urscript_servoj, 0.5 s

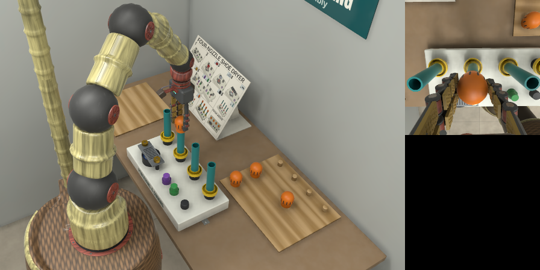R joints -49 14 34 90 0 41 34, 394 422 997, 0 0 -100, 26 -97 0, 48. Torso joints 295. Base. Camera 27 -809 2144, 25 68 -69, 95 -31 4
servoj([-0.8596, 0.2502, 0.5987, 1.5722, -0.0038, 0.7168, 0.5987])
rq_move(163)
set_torso([0.295])
set_base([0.000, 0.000, 0.0000])

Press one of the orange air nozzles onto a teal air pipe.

servoj([-0.8584, 0.2411, 0.5996, 1.5825, 0.0026, 0.7247, 0.5927])
rq_move(139)
set_base([0.000, 0.000, -0.0002])
